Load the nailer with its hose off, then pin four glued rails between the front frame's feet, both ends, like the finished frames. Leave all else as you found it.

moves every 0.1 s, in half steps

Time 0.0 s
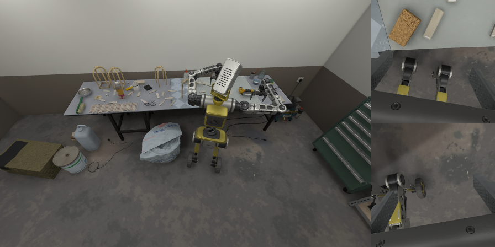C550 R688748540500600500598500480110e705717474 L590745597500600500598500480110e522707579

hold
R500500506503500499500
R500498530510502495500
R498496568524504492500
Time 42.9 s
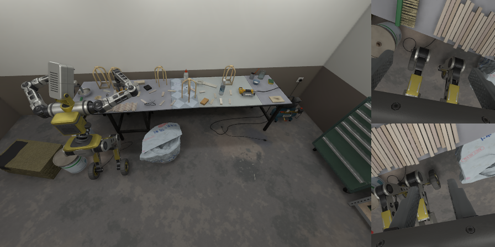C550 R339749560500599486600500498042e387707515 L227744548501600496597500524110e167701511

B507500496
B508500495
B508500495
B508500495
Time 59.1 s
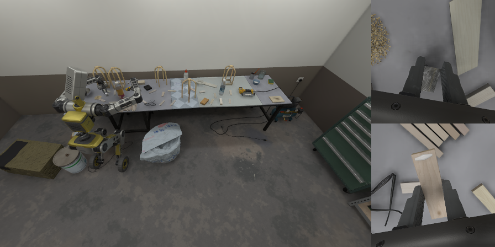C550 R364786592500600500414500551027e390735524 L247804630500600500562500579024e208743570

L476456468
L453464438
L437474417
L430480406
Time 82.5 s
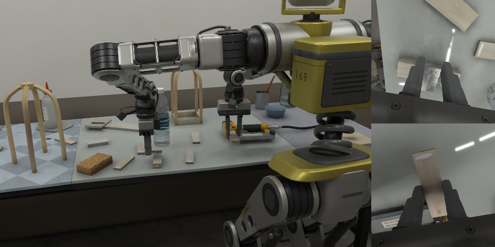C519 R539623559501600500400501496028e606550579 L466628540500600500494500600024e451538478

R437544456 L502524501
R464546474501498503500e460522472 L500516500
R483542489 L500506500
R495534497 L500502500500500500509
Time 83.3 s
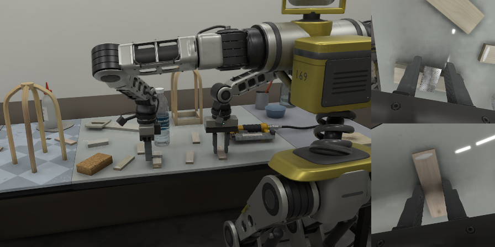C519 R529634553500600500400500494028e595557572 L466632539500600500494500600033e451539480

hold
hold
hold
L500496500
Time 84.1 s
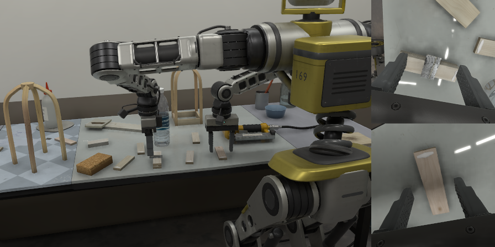C519 R530631553500600500400500495060e596556572 L468624540500600500486500599075e451538477

R536434531499528506500 L562452506500450500500
R563436553500548509500 L575452506500436500500
R579442565501560512500 L584454510500430500500e499492535
R584450570497564514500e618470537 L585460513500428500500
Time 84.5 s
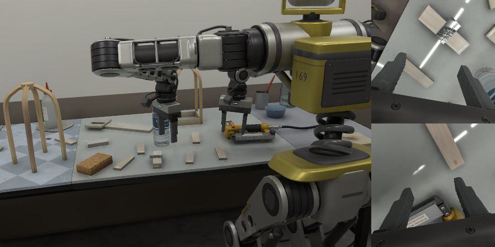C519 R543618564492600502405492531060e612549582 L485613542500600501443500582075e451537480

R588462574496566513500 L584470519498428499500
R592474576496566513500 L583478525498428499500
R594486577493564514500 L584486532500426500500
R596496578492564516500 L582492538500426500500
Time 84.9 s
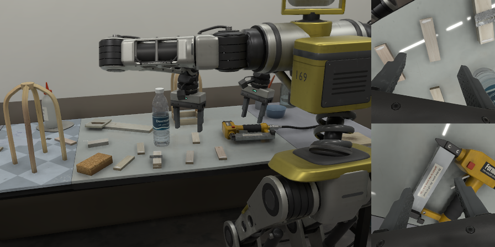C519 R563613581482598503432485572060e640546585 L503609548500600500409500542075e453537496

R594510577490564515500 L583496540501428498500
R592522576489562514500 L582496542499428497500e536508591
R587532573489560514500 L580498546497426496500e543506590
R579540565489556514500 L578504549496426494500
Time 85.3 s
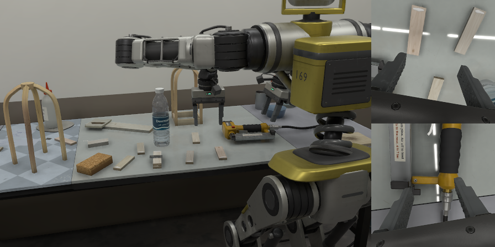C519 R582618597473596506474487596060e663548578 L520609557502600499401501489075e460538516

R562536550491546514500 L576510555495428491500
R544526537494532508500 L572514562495430488500
R523514520498516504500 L570518567493430483500
L568522571492430480500
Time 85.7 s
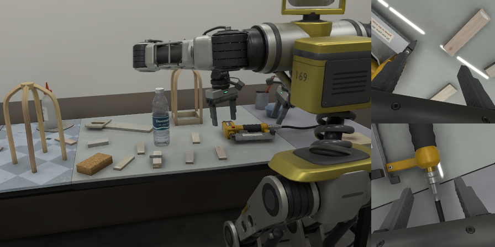C519 R590622604469595508494489599060e671551573 L536612571513599497420509441075e470544529

R500500500500500500500 L567524573494432481500
L566524575494432481500
L565524576494432479500
L564524578494432479500
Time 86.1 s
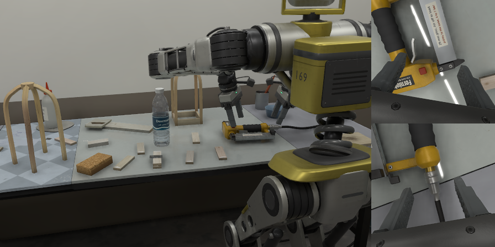C519 R590622604469595508494490599060e671551573 L550617587527596502461513409075e481552537

L560522574494434481500e551524527
L556520567494440481500
L543516554495452487500
L530512539498466490500
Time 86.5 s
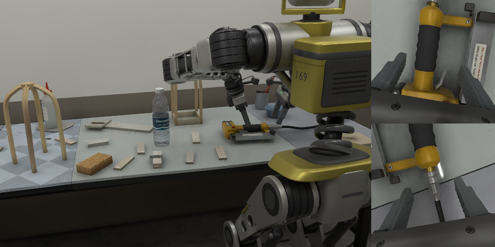C519 R590622604469595508494490599060e671551573 L561621600536593510501510401075e492557543

L514504522500482496500
L504502506
hold
hold
hold
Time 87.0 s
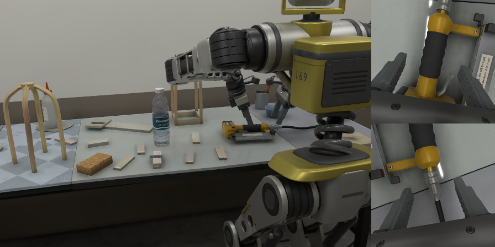C519 R590622604469595508494490599060e671551573 L562621602537592512506510401075e494557544

R493518501 L505516503
R486538502e480510510 L511530505
R481546502e475516510 L513540504
R485538504500500500460 L515538505
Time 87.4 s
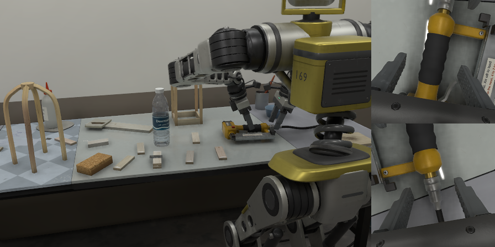C519 R587629604469595508494490599060e668553574 L564627603537592512506510401075e497560544

R491524500500500500460 L516536503
R497508501500500500460 L513530502
R500500500500500500476 L506518501500498500500
R500500500
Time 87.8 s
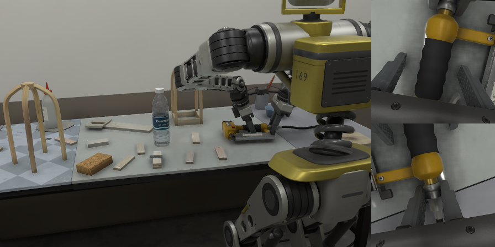C519 R586632604469595508494490599022e666555574 L567633603537592512506510401075e501563544

hold
L499500502500500500460
L499500502500500500460
L500500500500500500460
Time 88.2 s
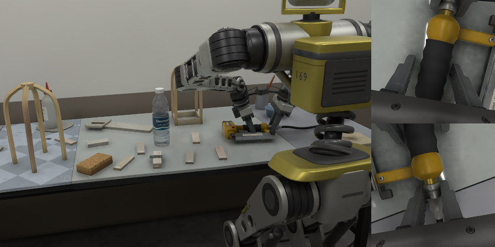C519 R586632604469595508494490599022e666555574 L567633603537592512507510401037e501563544

L500500500502500501463
hold
hold
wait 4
R511500501
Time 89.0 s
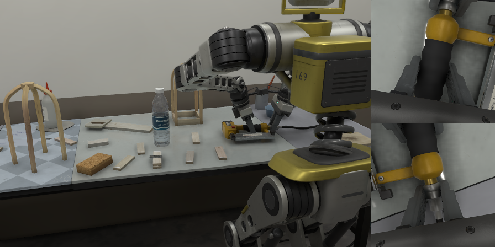C519 R586632604469595508494490599022e666555574 L567633603537592512507510401037e501563544

R520500501
R528500502506500501500
R531500504513500500500
R532500507521500499500
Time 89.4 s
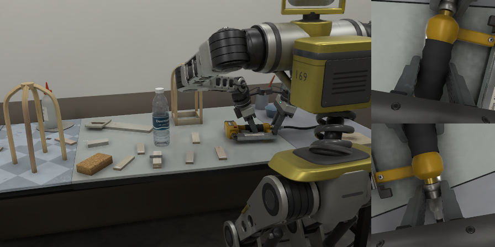C519 R589632604466593513493484599022e670554573 L569633603538591513506511401037e502564544

R531502509526502497500 L481500502498498504500
R531502509527502495500
R530502508523504494500
R527502509514504494500
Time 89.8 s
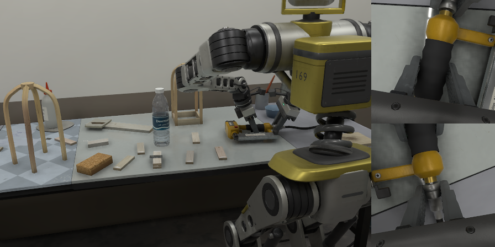C519 R590631604464589527493469595022e673555570 L570633603539591513506511401037e502564544

hold
hold
hold
R526504506488504492500
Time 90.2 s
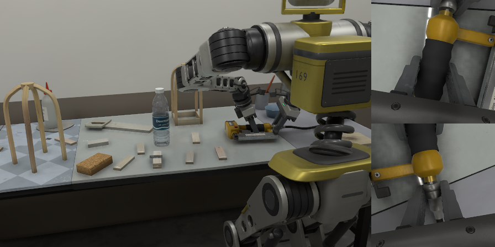C519 R590631604464589527493469595022e674555569 L570633603539591512506511401037e502564544

R529504505473504491500
R529506505456504490500
R530506503447504490500
R528502502452502490500
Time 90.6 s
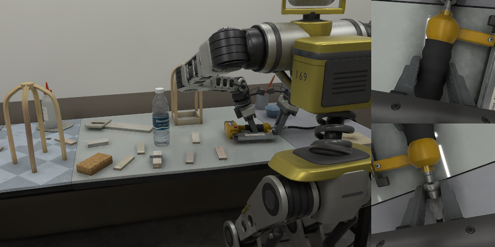C519 R594632605469595498494500600022e670553573 L568633603538592513507511401037e502564544

R512498499467500495500
R500498500494500499500
R501500503520500501500
R504500502541500502500e532486484
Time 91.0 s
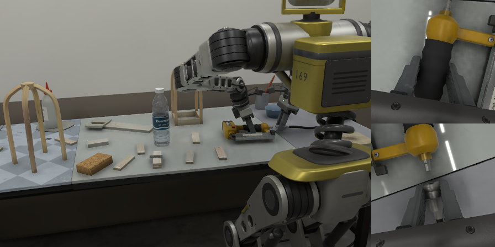C519 R594632605470595499493499600022e669553573 L567633603538592513507511401037e501564544

R503498504552500503500
R501498503547500503500
R499498502534500503500
R499498502519500503500
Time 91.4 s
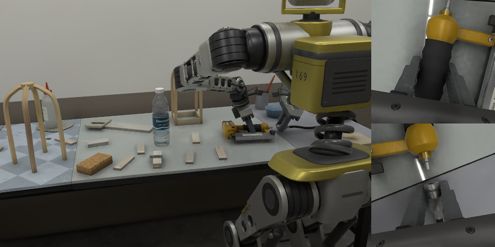C519 R595632605467590527494469595022e675553569 L567633603538592513507511401037e501564544

hold
hold
R502500501
hold
hold
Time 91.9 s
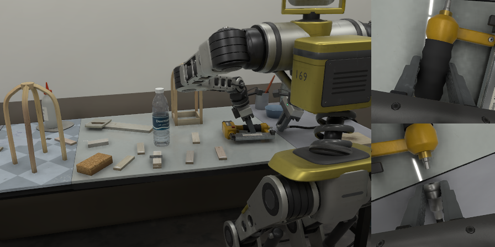C519 R595632605467590528494468595022e676553569 L567633603538592513507511401037e501564544

R503500499492500498500
R503502499483500498500
R503504499476500499500
R504504497474500498500
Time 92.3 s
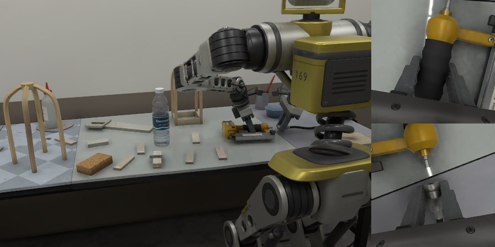C519 R595633605468593516494481598022e674552570 L567633603538592513507511401037e501564544

R504506500479500498500
R503512499487500500523
R501510498
R501504498498500499500
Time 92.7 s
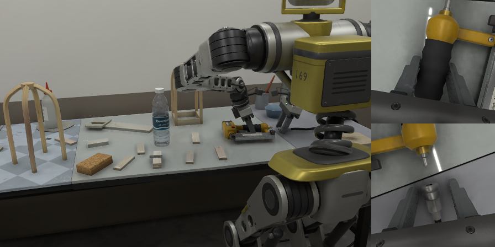C519 R596634605468594508493489599045e672552571 L567633604537592513507511401037e501564544

hold
R500502500
R500486500
R501466498
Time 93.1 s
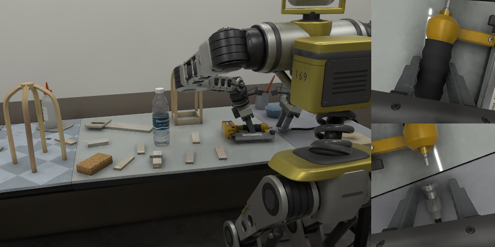C519 R596632605469595507493490599045e672552572 L567633604537592513507511401037e501564544

R500452500
R498454499500500500460
R488472483496500498460e496482507
R476490464493500496476e485492513
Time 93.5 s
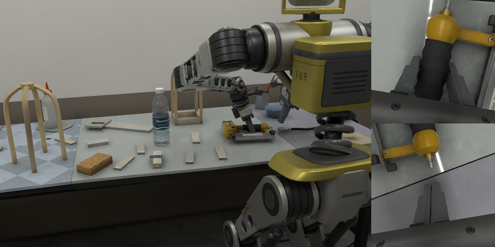C519 R594624602469595506493492599000e674548572 L567633604537592513507511401037e501564544

R461500443487500494500
R456502432486500491500
R465512445490500493500
R482526469495500497500
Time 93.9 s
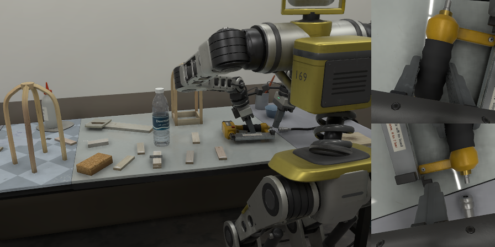C519 R586626591474597499493500600000e668550575 L567633604537592513507511401037e501564544

R495532488
R497530496
R499532497
R499540497
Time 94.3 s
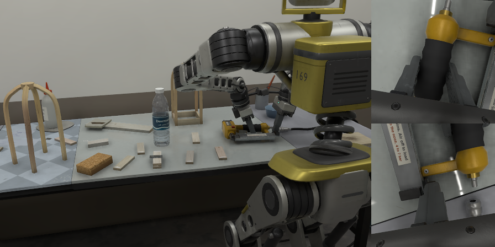C519 R586630590473596499493499600000e667552575 L567633604536592516506514401037e500563544

R501542498
R500540500 L501502498
R500528500
R499516502
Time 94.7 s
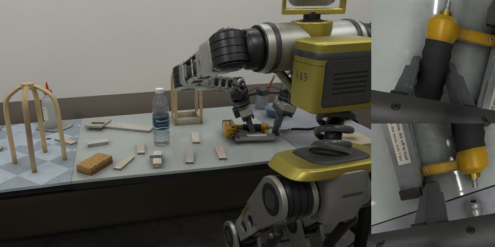C519 R586630590473596499493500600000e667552575 L567633604536592516505515401037e500563544

R497504501
R497492501
R493478501
R489470499
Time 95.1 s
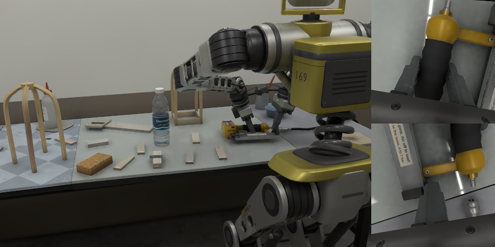C519 R585626590474597498493500600000e666551575 L567633604537592513507511401037e500564544

R491474500
hold
hold
hold
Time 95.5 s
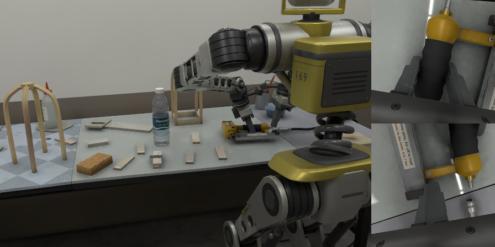C519 R584624590474597498493500600000e666550576 L567633603537592513507511401037e500564544

R488498483e488498505
R478500467e485498508
R484512463
R499522470
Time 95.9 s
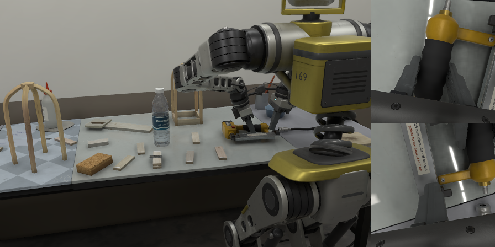C519 R582625583474597498493500600000e664550577 L567633603537592513507511401037e501564544

R517518484
R533508496
R542504500
R542502500
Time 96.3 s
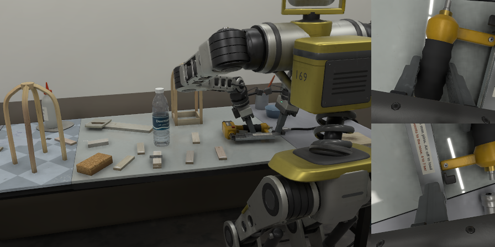C519 R588627583474596498493500600000e669551574 L567633603537592513507511401037e501564544

R540502500
R539502501
R539502501
R535498501
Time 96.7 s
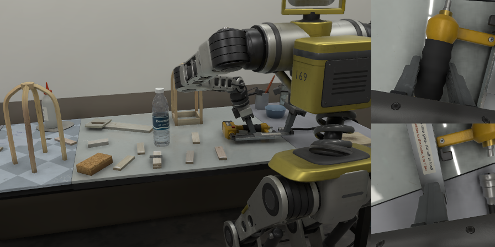C519 R597627583474597498493500600000e676549570 L567633603537592513507511401037e501564544

R521482502
R510468503 L500500500499500502533
R525472503
R547484503 L498496499
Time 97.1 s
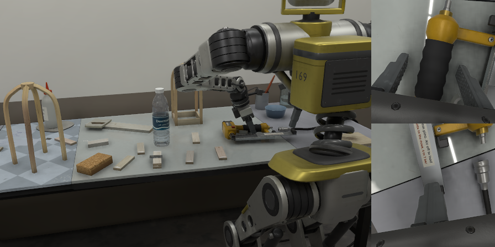C519 R602622583474597498493500600000e681546567 L567633603537592512507511401070e501564544

R550492502 L488474497
R538496503 L476450490
R521498502 L459440475499500502500
L443446457497500505500
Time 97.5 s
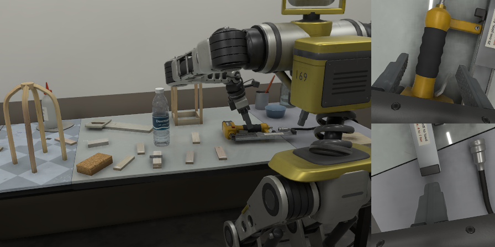C519 R609621584474596498493500600000e687544561 L560623600536593512507511401070e493559543

L428464434496500507500
L417484415495500511470
L411494405496500513500
L410496402496500513500e420472432
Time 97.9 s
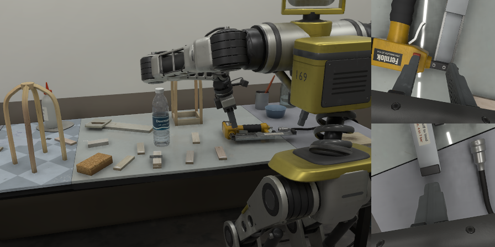C519 R609621584474597498493500600000e687544561 L542619581528596510506509401040e475554532

L410496402494500513500
L409494404494500513500
L408496406494500513500
L405498407494500513500
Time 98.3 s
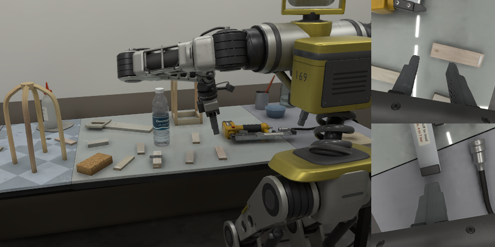C519 R609621584474597498493500600000e687544561 L523617561519598507506506400040e461548514

L401500411493500514500
L396502420493500514500
L388506432494500513500e473470400
L383512443496500513500
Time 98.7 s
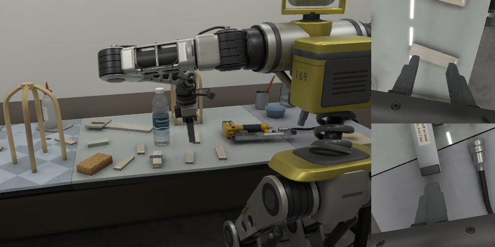C519 R609621584474597498493500600000e687544561 L500618545509600503506503400040e452543492

L382516460496500513500
L386518473494500513500
L408514484496500509500
L435510488498500508500
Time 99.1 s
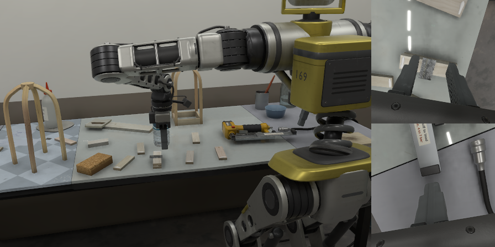C519 R609621584474597498493500600000e687544561 L478621539502600500506500400040e451539478

L465506494
L487502498
hold
hold
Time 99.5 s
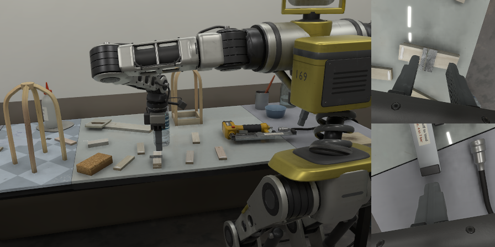C519 R609621584474597498493500600000e687544561 L475622538500600500505500400040e451539476

L481514502500500500497
L462528504500500500496
L455536505500500500497
L459534507500502500500
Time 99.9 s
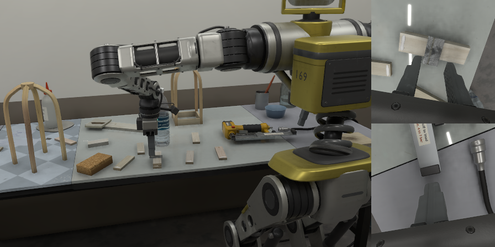C519 R609621584474597498493500600000e687544561 L468628539500600500505500400034e451540477

L475530506
L493524501
L498512499
L498504499500500500497
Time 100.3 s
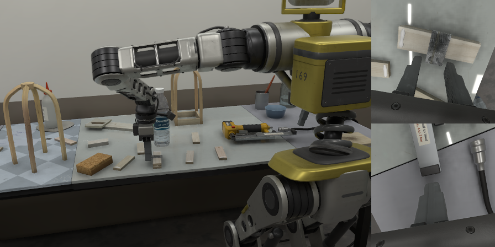C519 R609621584474597498493500600000e687544561 L466632540500600500505500400031e452541478

L500500500
L500500500500500500497
hold
L500500500500500500497
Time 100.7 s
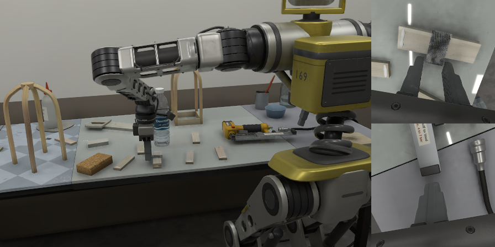C519 R609621584474597498493500600000e687544561 L466632540500600500504500400025e452541478

hold
L500500500500500500497
hold
hold
L500494500
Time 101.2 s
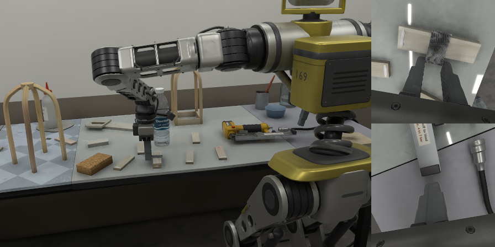C519 R609621584474597498493500600000e687544561 L466632540500600500504500400024e452541478

L500488500
L500486500
L504484500
L521474502
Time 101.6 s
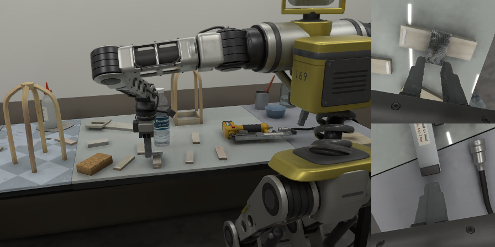C519 R609621584474597498493500600000e687544561 L466628539500600500505500400024e451540477

L545464504499498502500
L575466510
L600474518500500504500e501506552
L613476524499500506500e503508575
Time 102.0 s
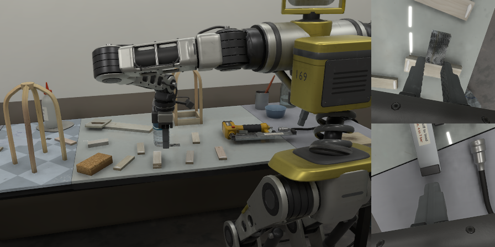C519 R609621584474597498493500600000e687544561 L484621543498600500505500400024e451541482

L616476528e512516590
L616482532498500504500e521520604
L614486540500500504500e534520617
L610492549500498504500e549522622
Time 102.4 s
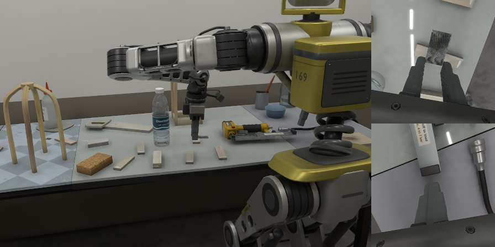C519 R609621584474597498493500600000e687544561 L509618551494600500505500400024e456544504

L605496558500498504500e562522619
L602500565500500504500e575522615
L602504570500500504500e586520607
L601506571500498504500e592518594
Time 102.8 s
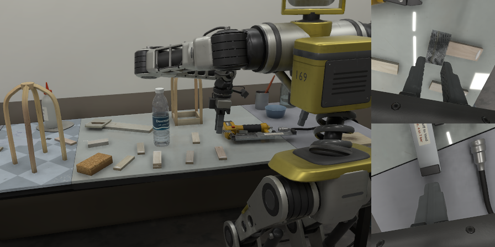C519 R609621584474597498493500600000e687544561 L530618565490599499506499400024e471549529

L596506572500500504500e601512585
L589508568500500504500
L577510560500500504500
L552522539
